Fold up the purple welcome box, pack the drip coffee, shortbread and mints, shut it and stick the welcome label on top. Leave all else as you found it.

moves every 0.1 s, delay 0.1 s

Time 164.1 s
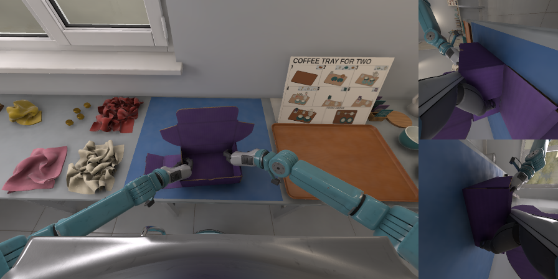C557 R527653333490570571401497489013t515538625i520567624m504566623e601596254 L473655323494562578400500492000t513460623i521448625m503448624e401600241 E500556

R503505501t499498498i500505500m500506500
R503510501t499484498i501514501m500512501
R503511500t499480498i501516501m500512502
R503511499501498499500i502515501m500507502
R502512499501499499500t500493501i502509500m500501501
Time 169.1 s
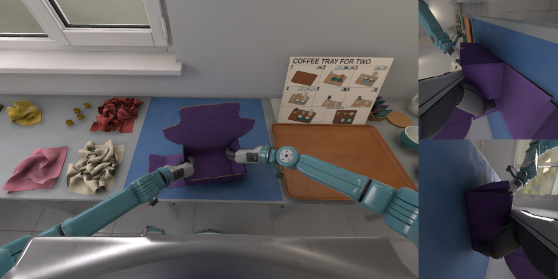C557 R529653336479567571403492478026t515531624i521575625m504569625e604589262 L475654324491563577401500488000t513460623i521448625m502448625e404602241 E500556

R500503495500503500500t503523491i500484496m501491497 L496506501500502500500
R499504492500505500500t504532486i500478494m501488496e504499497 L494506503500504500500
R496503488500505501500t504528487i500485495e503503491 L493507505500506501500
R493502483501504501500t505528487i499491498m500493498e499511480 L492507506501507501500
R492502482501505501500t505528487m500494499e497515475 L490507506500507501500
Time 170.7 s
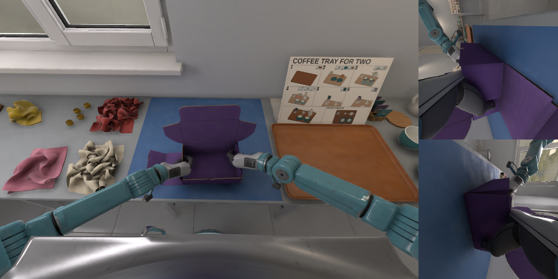C557 R529653332490568572400493494004t514539623i521558623m504558624e604593254 L474655326499563578400501497000t513460623i521448625m502448624e398598247 E500556

hold
R493501498502494501500t506527487i500494498m501493497 L496513499
R496501501502493501500t505522490i500498499m500496498
R497503501t505519493i500502501m500498499
R497505500502496501500t504516494i500503501m500499499
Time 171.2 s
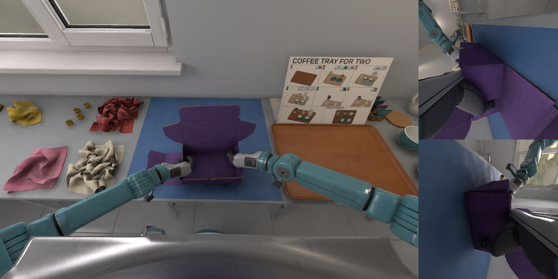C557 R529653333487568572401493490005t515539623i521559623m504558624e606589260 L474655326498563577400501497000t512460623i521448625m502448624e399598247 E500556

R496508499t503513495i500503501
R496511499t501512496i500499500m500499500
Rt501510497i500499500
R497511498i500499500 L496513499
Rt502509497
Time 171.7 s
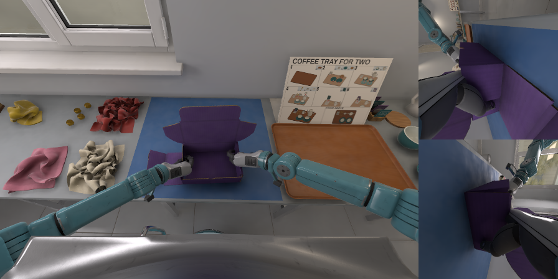C556 R529654333487569571401492489007t515538623i521560624m504559624e607588262 L474655326498564577400501496000t512460623i521448625m502448624e400598248 E500556

Rt502509497i500501499
Ri500501500m500499500
hold
R496511499504498500500
R495511499504499499500t502508498
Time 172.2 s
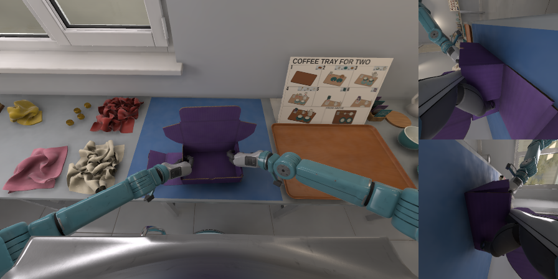C556 R529654333488569571401492490008t514538623i521561624m504560625e606589261 L474655326498564577400501496000t512460623i521448625m502448624e399598248 E500556

R494511498504499499500
R495512498504499498500
hold
hold
hold
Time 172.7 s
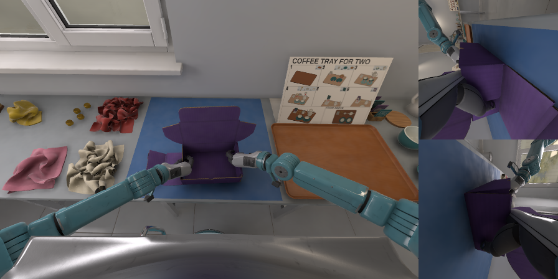C557 R528654333490569571401494491008t513537624i521561624m504559625e604592257 L474655326498564577400501496000t513460623i521448625m502448624e399598247 E500556

hold
R496512499503501498500
R496512499503502496500
R496512499504503496500
R496512499504503496500
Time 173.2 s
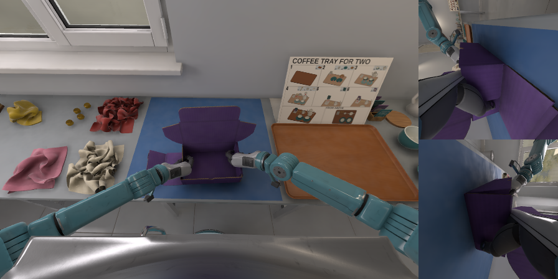C557 R528654333494569572400497494009t513536624i521561624m504559625e601596254 L474655326498564577400501496000t513460623i521448625m502448624e399598247 E500556

R497512499
hold
R498511499503500499500
hold
hold
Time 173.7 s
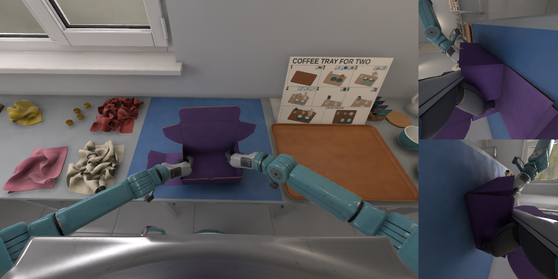C557 R528655333497569572400500496009t513536624i521561624m504559624e599598251 L474655326498564577400500496000t513460623i521448625m502448624e399598247 E500556

R497511499503501499500
R497512499503502497500
R497512499503503496500
R497512499503504495500
hold
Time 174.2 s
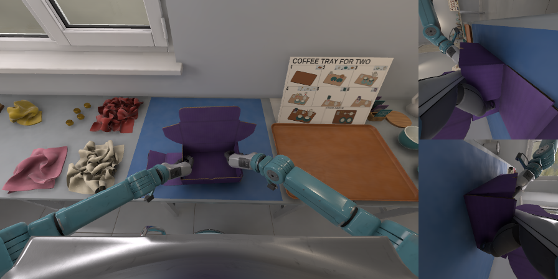C557 R528655333503569573400504501009t512535624i521561624m504559624e596601248 L474655326498564577400501496000t513460623i521448625m502448624e399598247 E500556

hold
hold
Rt504508497i500501500m500501500
Rt503499499i500506501m500507500
R499510499t503488500i500511501m500513501
Rt503485500i500512501m500514501
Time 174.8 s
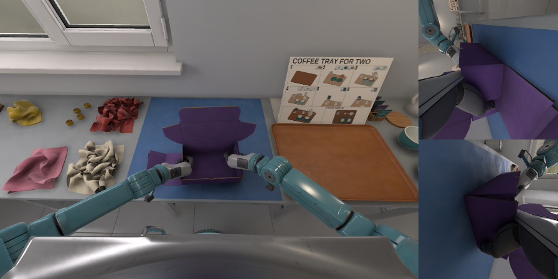C557 R528656333506569573400506502015t513533624i521564624m504562624e593603246 L474655326498564577400501496000t513460623i521448625m502448624e399598247 E500556

Rt502486501
Rt501489500
Rt500493500i500501500
hold
hold
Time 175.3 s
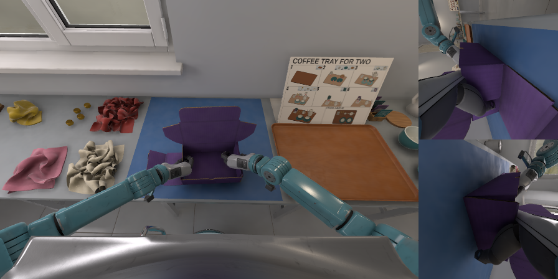C557 R527656332505569572400506502044t516516624i521574625m504574625e593603246 L474655326498564577400501496000t513460623i521448625m502448624e399598247 E500556

R502509500t500501500
hold
Rt500502500
R502510500t500503500
hold
Rt500503500
hold
Rt499502500
Rt499502500
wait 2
R501503500503499501500
R501498500503497502500
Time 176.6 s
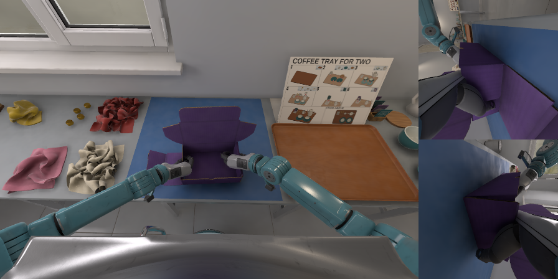C557 R527656332505569572400505501040t515520624i521574625m504574625e594602247 L474655326498564577400501496000t513460623i521448625m502448624e399598247 E500556

R501495501504496503500e509495500
R501495501503496504500t501501500e510493502
R502496500502496504500t501500500e514490508
R503497501501496504500t500499500i500499500e515487511
R503499502t500499500
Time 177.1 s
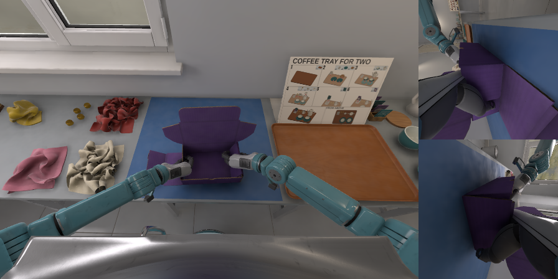C557 R527654332496568574400500494039t515520624i521575625m504574625e600598250 L474655326498564577400501497000t513460623i521448625m502448624e399598247 E500556

Ri500498500
hold
hold
R501500502499499501500t500505500i500501500m500495500
R502499504499497502500i500501500
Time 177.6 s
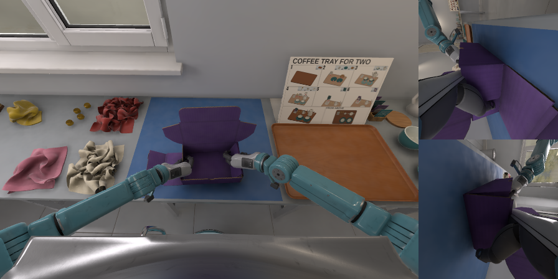C557 R528654332494567574400498493040t515520624i521575625m504574625e601597251 L474655326498564577400501496000t513460623i521448625m502448624e399598247 E500556

R502499505498497502500m500495500
R502500504498498502500t500504500m500494500
R502500503499498502500t500504500m500499500
R502500503499498501500
R502501502499499501500t500504500m500501499
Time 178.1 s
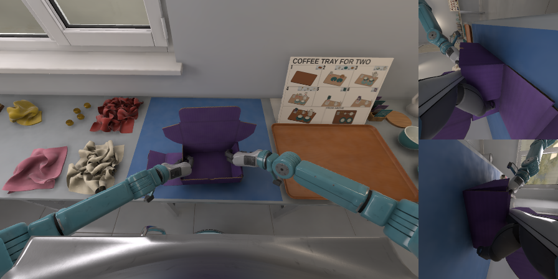C557 R529653333488569572401494489031t515527624i521576625m504569626e605591258 L474655326498564577400501496000t513460623i521448625m502448624e399598247 E500556

hold
R500502501500499501500t500503500
Rt500503500
Rt500503500
R500503500t500503500
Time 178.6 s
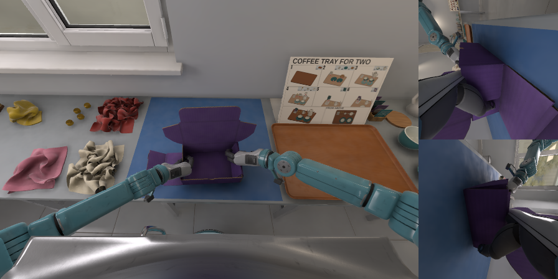C557 R529653334486569571401493488028t516531624i521576625m504571625e606589260 L474655326498564577400501496000t513460623i521448625m502448624e399598247 E500556

R500504501t500503500
R500506501t499503500
R501508500t499503500
R501510500t500503500
Rt500503500e499501501
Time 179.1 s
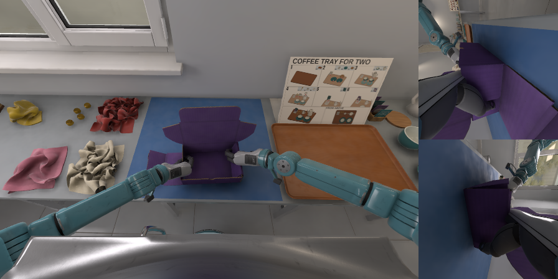C557 R529654334486569571401492488023t515535624i521576625m504571625e606589262 L474655326498564577400501496000t513460623i521448625m502448624e399598247 E500556

Rt501504499i500497500m500498500
Rt502516494i499488498m500494498
Rt504527487i499480496m501490497
Rt504530484i499480494m501489496
Rt504530485i500484495m500490497
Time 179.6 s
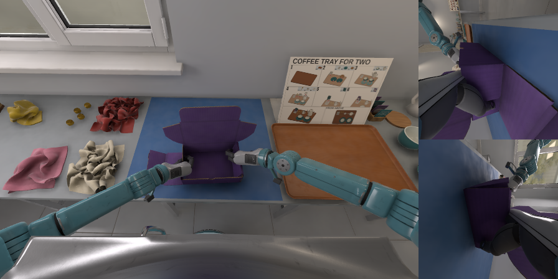C556 R530654335488571569401492490009t516540623i520564624m504564623e605590261 L474655326498564577400501496000t513460623i521448625m502448624e400598248 E500556

hold
R497508494504496499500
R496509494504498497500e499502498
R494509495505498495500e497505496
R493509495505498495500t505527486i499487495m501491497e494507494
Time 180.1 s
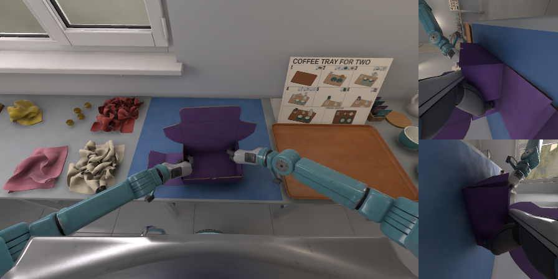C556 R531654335494572570400497495004t515544622i521563623m504563623e603594257 L474655326497564577400500496000t513460623i521448625m502448624e400599247 E500556

R495510496e494508492
R496510496503499499500e495506493
R497510496503499499500e497504495
hold
hold
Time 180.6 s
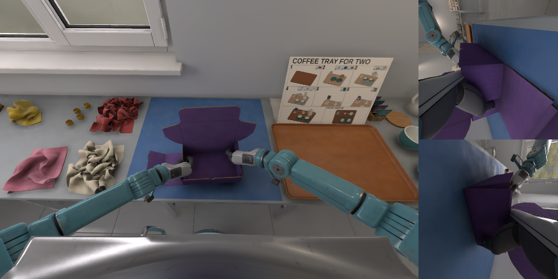C557 R529654335497571571400499496004t515543623i520561623m504562623e601595255 L474655326497564577400500496000t513460623i521448625m502448624e399598247 E500556

R497511496502500498500
R496512496502501498500
R496512496502501497500
R496512497502501497500
hold
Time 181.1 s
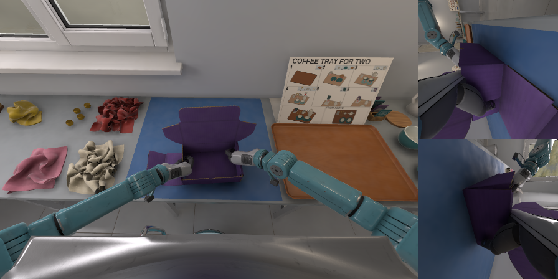C557 R529655335500570571400502498004t514543623i520561622m504561623e599597253 L474655326497564577400500496000t513460623i521448625m502448624e399598247 E500556

hold
R497512497501500499500
hold
hold
Rt504523489i501491497m500495498
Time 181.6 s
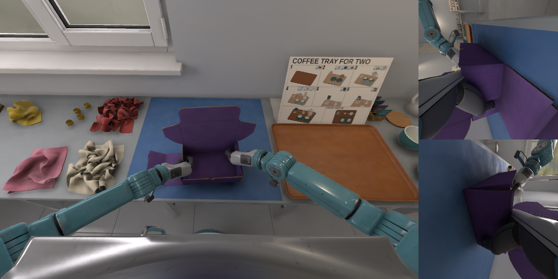C557 R529655335501570571400503499004t514542623i520561622m504561623e598598252 L474655326497564577400500496000t513460623i521448625m502448624e399598247 E500556

Rt501508497i500497499m500498499
Rt500499500i500501500m500501500
Ri499502500
Rt502500499i500503500m500503500
Rt502501499i500503500m500503500
Rt502495499i500507501m500507500
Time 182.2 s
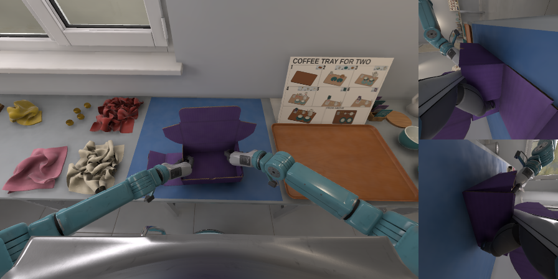C557 R529655334502571570400503499012t512537623i520563622m504564623e598599252 L474655326497564577400500496000t513460623i521448625m502448624e399598247 E500556

Rt503484500i501512502m500510501
Rt503481500i501511502m500508502
Rt502487501i501507502m500504502
Rt500496501i501501501m500500501
Rt500501501i501498501
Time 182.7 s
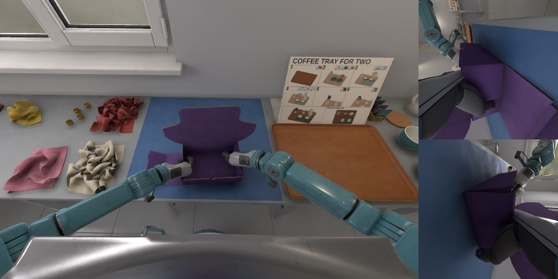C557 R528656334502571570400503499040t516519624i521576625m504573625e598599252 L474655326497564577400500496000t513460623i521448625m502448624e399598247 E500556

Ri500497500
R501508499
R501509499503500499500
Ri500499500
R502508500503500499500
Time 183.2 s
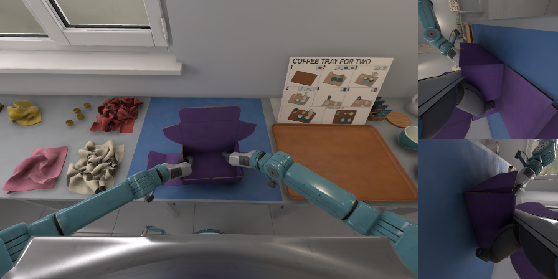C557 R528656334502571570400504500037t516521625i521573625m504572625e597599252 L474655326497564577400501496000t513460623i521448625m502448624e399598247 E500556

R502508500
hold
hold
R502510500
R502511500502500499500
hold
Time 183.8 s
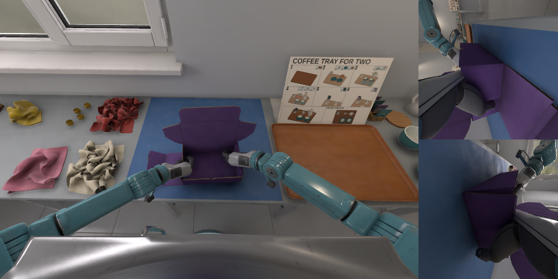C557 R528656334503571571400504500036t516521625i521572625m504572625e596600252 L474655326497564577400500496000t513460623i521448625m502448624e399598247 E500556

R503511500503500499500
R503511500
hold
hold
R503510500t500506500i500496500m500496500
R503509500
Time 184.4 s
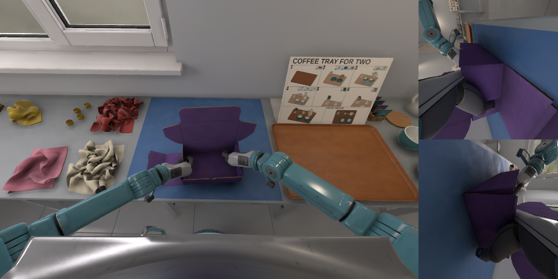C557 R528656334504571570400505501035t516522625i521571625m504571625e596600251 L474655326497564577400501496000t513460623i521448625m502448624e399599247 E500556

Ri500496500m500496500
R504508500t499505500i500496500m500496500
Rt499505500i500496500m500496500
R503507500503498500500t500505500i500495500m500496500
Rt500505500i500495500m500496500
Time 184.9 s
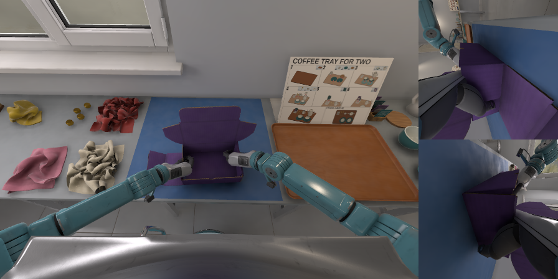C557 R528656334504571570400505501019t515530625i521565625m504565625e596600251 L474655326497564577400501496000t513460623i521448625m502448624e399598247 E500556

Rt500505500i500495500m500496500
R503507500t500505500i500495500m500496500
R503506500503499501500t500505500i500495500m500496500
R503501500503496503500t500500499i500495500m500496500
R503495500502493506500t500500499i500495500m500496500
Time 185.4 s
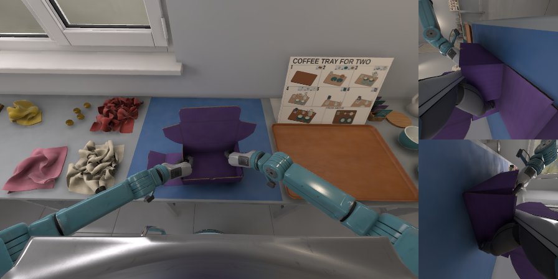C557 R528656334503571570400504500009t515535625i521558626m504559625e596600251 L474655326497564577400501496000t513460623i521448625m502448624e399598247 E500556

R503494500502491508500i500499499m500496500
R502494500502489510500i500500499m500495500
R502497501501492508500t500504499i500496498m500500499
R505500502t500510497i500494499
R503502501t501511497i500491498m500498498
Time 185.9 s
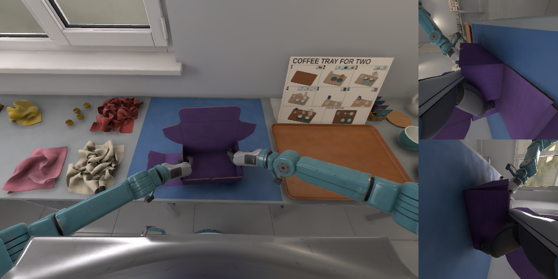C557 R529653334485569571401492487006t515536624i521556625m504557625e607584265 L474655325497564577400501496000t513460623i521448625m502448624e399598246 E500556

R503504500m500496498
R502507500t501508498
R502510500500499500500i499491497
R502511499t501508497i499492497m500497499
hold
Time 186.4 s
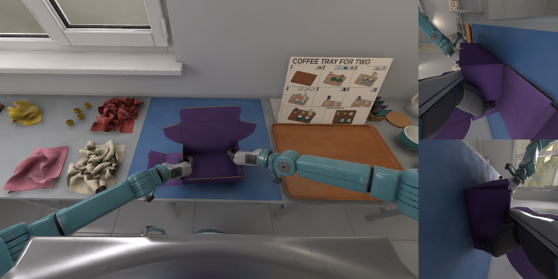C556 R529654335484570570401490487005t515536624i522555626m504557624e607580271 L474655326497564577400500496000t513460623i521448625m502448624e400599247 E500556

hold
hold
R501511499502499499500
R500511499502500498500
R498511499502500497500
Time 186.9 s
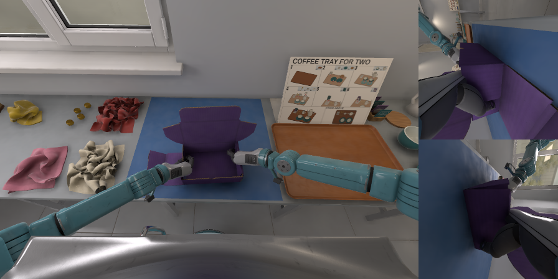C556 R529654335485570570401491488005t514537623i522556626m504557625e607581270 L474655326497564577400500496000t513460623i521448625m502448624e400599248 E500556

R500511499502501497500
R501512499e495512487
Re497506494
hold
R502512499502500498500
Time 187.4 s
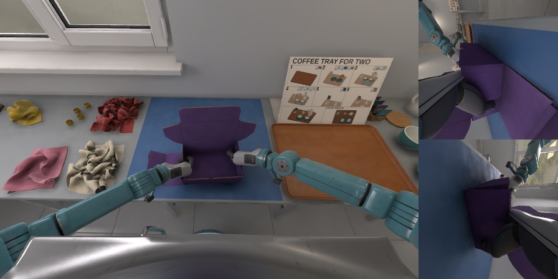C556 R529654335487570570401492490005t514537623i522556626m504557625e605590261 L474655326497564577400501496000t513460623i521448625m502448624e399598247 E500556

hold
hold
Rt501506499i499494498m501498499
Rt500502500i500498500m500499500
Rt500499500i500501500m500501500
Ri500501500
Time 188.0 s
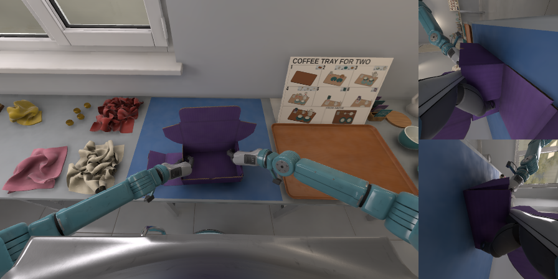C557 R529654334488571570401493490006t513536623i522557626m504558625e605590260 L474655326497564577400501496000t513460623i521448625m502448624e399598247 E500556

Rt501498500i500502500m500502500
Rt501497500i500502500m500503500
Rt501494500i500507499m500507500
Rt500488501i500515499m500512500
Rt500489501i500513499
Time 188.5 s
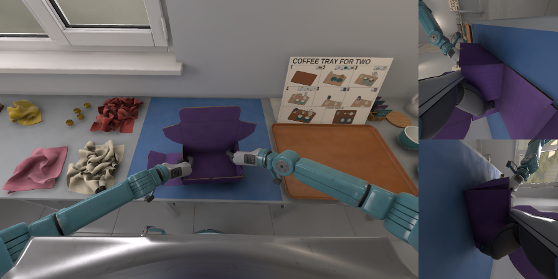C557 R529654334488571569401493490021t514530624i521565625m504566625e604591260 L474655326497564577400500496000t513460623i521448625m502448624e399598247 E500556

Ri500508500
Rt501496500i500501500
hold
hold
hold
hold
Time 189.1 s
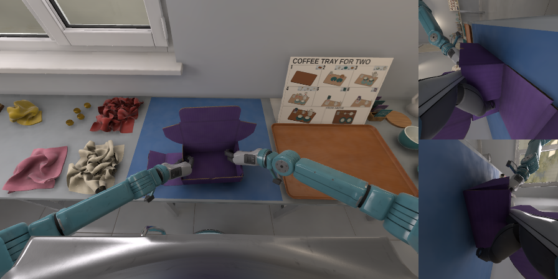C556 R529654334489572569401493491036t515522624i521572625m504572625e604591260 L474655326497564577400500496000t513460623i521448625m502448624e399598247 E500556

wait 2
R501511499504499498500
R501512499504500498500
R501512499504500498500
R501512499504500498500
hold
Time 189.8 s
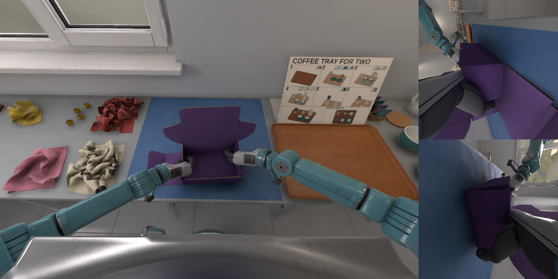C557 R529654334491572569400495492036t515522624i521572625m504572625e603593258 L474655326497564577400500496000t513460623i521448625m502448624e399598247 E500556

hold
hold
R500512500504500498500
R500513500504501497500
R499513499504501497500
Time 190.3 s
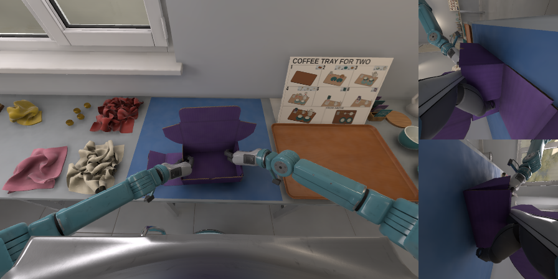C557 R529655334491572569400495492036t515522624i521572625m504572625e603593258 L474655326497564577400500496000t513460623i521448625m502448624e399598247 E500556

R501513499504502496500
hold
hold
hold
R501507499
